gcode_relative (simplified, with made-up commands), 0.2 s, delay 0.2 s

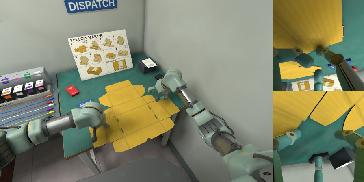R 643 -343 839, 53 -1 -85, 82 28 50, 76, tips 0 -48 147, 39 23 146, -39 23 146. L 546 49 817, 47 2 -88, -26 96 -11, 11, tips 0 2 148, 17 -9 108, -17 -9 108. Base. Head -18 44. Camera 105 -26 1430, 68 -22 -69, -31 -95 0

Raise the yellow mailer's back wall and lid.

T1 G91 G1 X-18.8 Y21.8 Z0.5 A0.7 B5.4 C-1.2 S75.5
T1 M100 (thumb) 0.0 6.2 -0.9
T2 G91 G1 X5.3 Y0.8 Z8.0 A-4.5 B-1.6 C-1.0 S10.0
T2 M100 (thumb) 0.0 -3.2 -1.3
